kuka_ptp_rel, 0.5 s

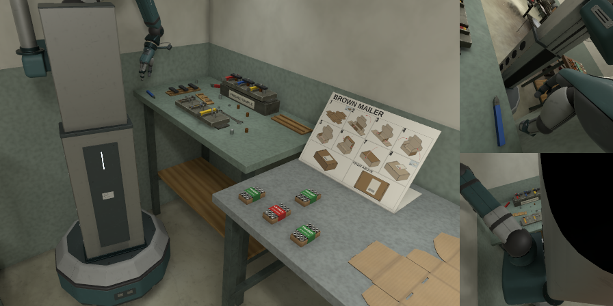R joints 50 56 97 66 169, 295 -293 959, 5 11 -99, -75 66 3, 36, tips 15 12 125, 15 82 126, 7 43 74. Torso joints 820. Base. Camera -1481 73 1536, 78 -38 -50, -41 -91 4

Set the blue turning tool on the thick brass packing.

PTP_REL {A1 -0.83, A2 4.19, A3 -3.68, A4 -0.38, A5 -2.27}
GRIP(38.8)
SET_thumb({thumb_x 0.9, thumb_y -2.1, thumb_z 0.0})
SET_index({index_x -0.1, index_y 1.7, index_z 0.1})
